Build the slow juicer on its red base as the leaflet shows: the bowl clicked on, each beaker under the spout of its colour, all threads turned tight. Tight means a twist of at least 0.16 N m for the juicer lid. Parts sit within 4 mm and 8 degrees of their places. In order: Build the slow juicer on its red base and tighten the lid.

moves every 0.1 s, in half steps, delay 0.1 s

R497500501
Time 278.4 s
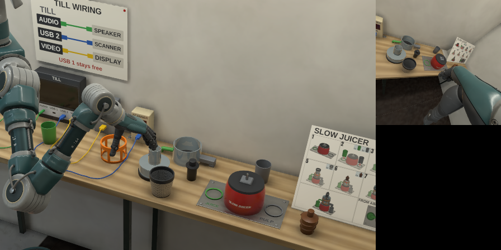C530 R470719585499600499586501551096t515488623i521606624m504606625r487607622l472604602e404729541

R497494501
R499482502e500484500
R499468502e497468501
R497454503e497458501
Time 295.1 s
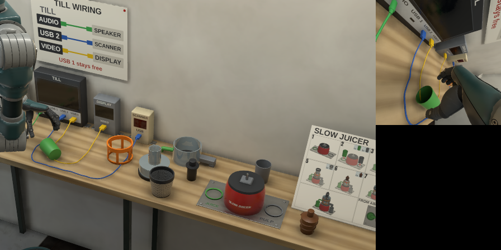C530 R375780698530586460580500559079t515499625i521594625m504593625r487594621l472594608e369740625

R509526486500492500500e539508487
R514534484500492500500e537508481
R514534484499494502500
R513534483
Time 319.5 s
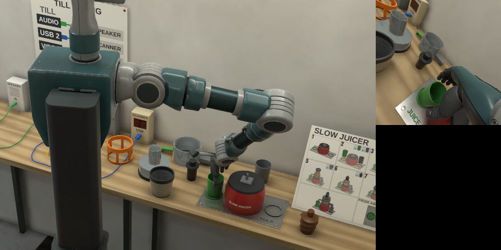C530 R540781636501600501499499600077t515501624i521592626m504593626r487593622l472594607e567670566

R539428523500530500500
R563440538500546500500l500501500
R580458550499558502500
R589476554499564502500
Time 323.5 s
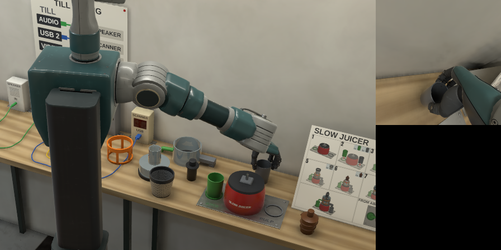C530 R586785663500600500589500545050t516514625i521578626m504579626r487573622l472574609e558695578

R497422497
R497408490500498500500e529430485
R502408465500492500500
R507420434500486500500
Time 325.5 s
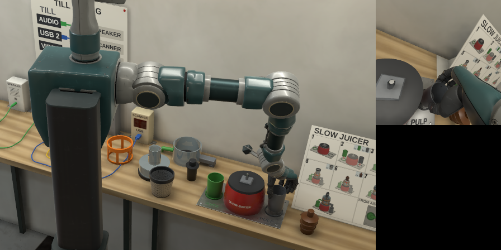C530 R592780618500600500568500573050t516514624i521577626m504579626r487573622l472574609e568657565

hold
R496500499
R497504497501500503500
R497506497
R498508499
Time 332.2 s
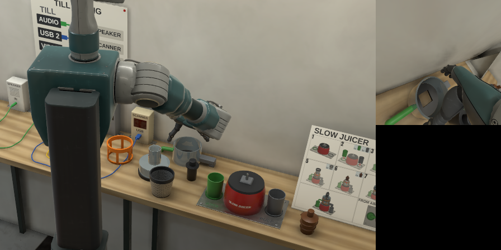C530 R516781693500600499597500525096t515476617i521618617m504618618r487619615l472613596e530710616

R496528499t500512506i500488507m500488507r500487507l500485509
R497514497t500510505i500487506m500487505r500488505l500491505
R499504497t500502501i500488504m500488502r500489502
Rt500499499i499499500m500501500r500497500l500505498
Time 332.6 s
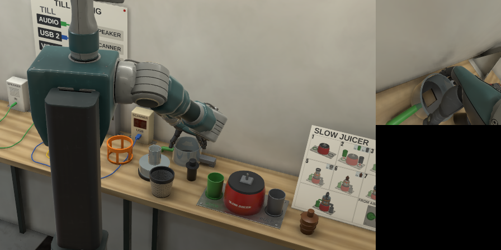C530 R516787693500600500597500525096t515483621i522609623m504607625r487606621l472597606e527712616

Rt500519504i499494502m500499500
Rt501538505i499488503m500495501
Rt501547503i499478504m500488501r501497501
Ri499476505m500486502r501492502
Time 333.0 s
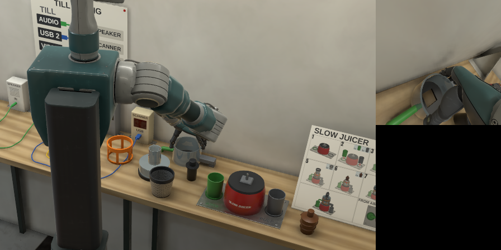C530 R515787693500600500597500525096t515487622i521608623m504607624r487604621l472600605e527713616

Rt501541502r501490502
R501500498501502498500
Rt500541502m500485501
R501502498
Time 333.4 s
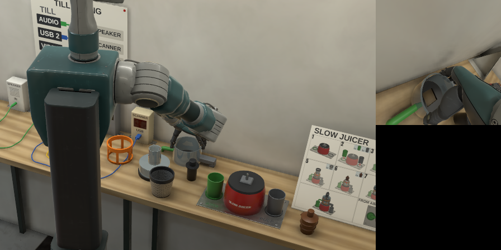C530 R515787693500600500597500525096t516488622i522608623m504608625r487604621l472600604e527713616

hold
hold
hold
hold
R501480496
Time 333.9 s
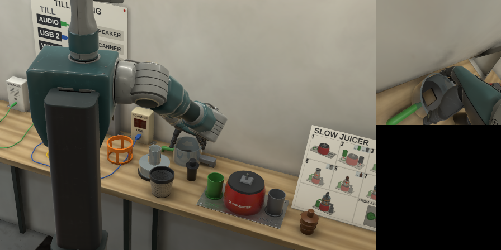C530 R515787693499600500597501525096t516487622i522608623m504608625r487604621l472600604e527712616

R505454493
R510426484t497541501m501484501e537474492
R517410470501500496500e551466483
R529408455e560464469
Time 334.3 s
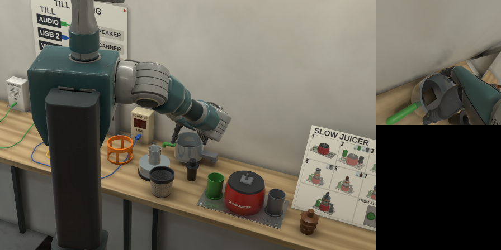C530 R517779692500600500597500524096t517488623i521609623m504608624r486604621l472601604e532710614

R540416444t495540501i499474505r502490502e565462458
R548428432e566458448
R553436426e567454439
R556446423e565448432
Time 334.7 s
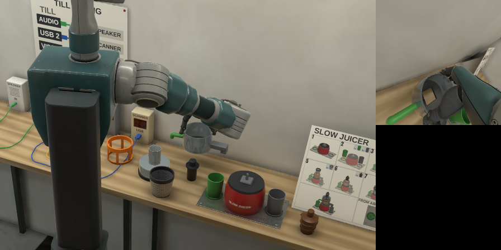C530 R525762681501600501597499524096t516488623i522609623m504609624r487605621l472601604e545702605

R559452419
R560460418
R561466416
R561472416t495539502m501483502r502490502
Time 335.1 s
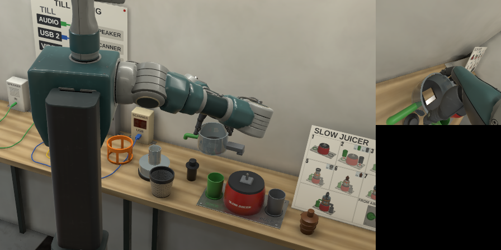C530 R538752664501600501597499524096t516488623i522609623m504609624r487605621l472601604e559690589

R563476416
R563482415
R564486413
R564496413
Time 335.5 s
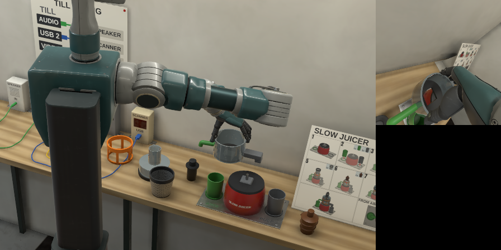C530 R552747646501600501597499525096t514488622i522608623m504609624r487605621l472601604e567669573

R560506418
R546526438t499539502i498475505
R528542459
R513548481
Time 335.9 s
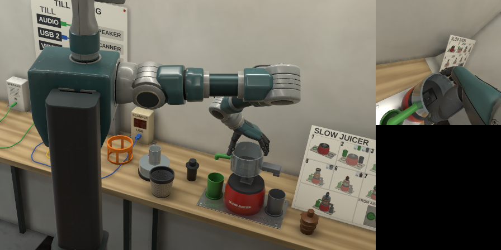C530 R564749630501600501597499525096t514487622i522608623m504609624r487605621l472601604e567649565

R502540494
R496522499
hold
hold
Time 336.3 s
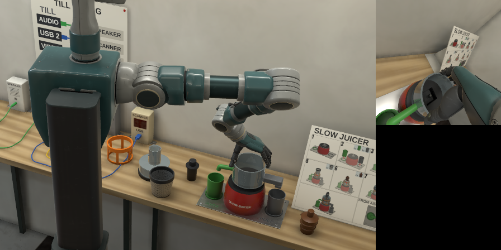C530 R566758628500600500597499525096t514488622i522608623m504609624r487605621l472601604e568653566

hold
Rt500538502
R500498500498500499500
R499502504495500502500
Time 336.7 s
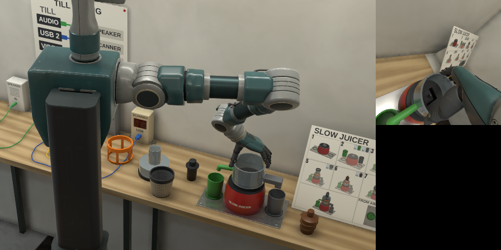C530 R566758628501600500597499525096t515487622i522608623m504609624r487605621l472601604e568653566

R498504506494500504500
R497506503
R498508499
R497508497
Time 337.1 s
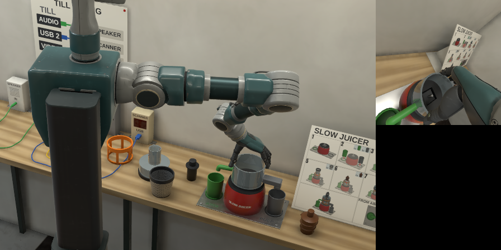C530 R566759629498600497597502525096t515487622i522608623m504608624r487605621l472601604e568655567

R499510497
R499514497
R501512498
R499516497
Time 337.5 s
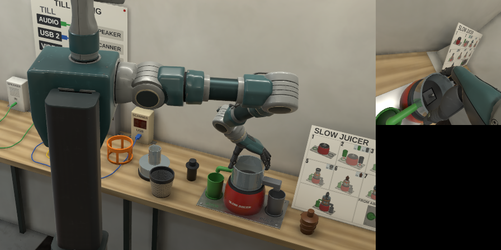C530 R566761629498600497597502525096t515487622i522608623m504608624r487605621l472601604e568656567

R499520497
R499524497t501544501i499476505m500486501r501493502
R499528497
R501532498
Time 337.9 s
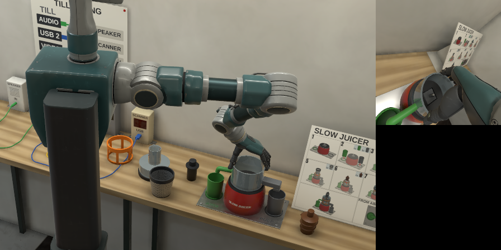C530 R566761629498600498597502525096t515487623i522608623m504609624r487605621l472601604e568657567

R501500503
R500500500498500499500
hold
Rr501494501
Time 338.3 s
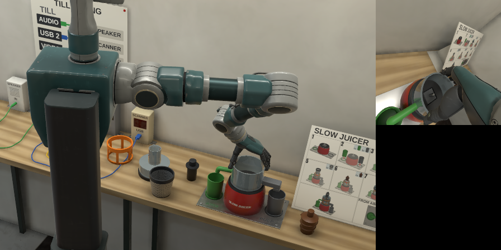C530 R565761628497600497597503525096t516488623i522609622m504609624r487606622l472601604e568657567

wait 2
R501498498
R501494498r501493502
R500492500
R500490500
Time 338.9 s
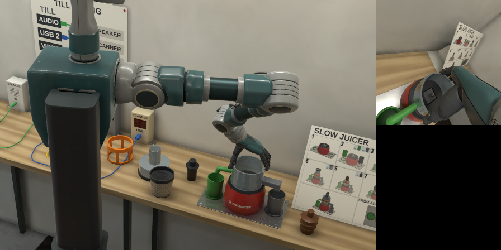C530 R565761628497600497597503525096t516488623i522609622m504609624r487606621l472601604e568656567

hold
hold
R500494500t499521504i499487504m500493502r501497501l500501500
R502496501t500499500i500499500m500499500r500499500
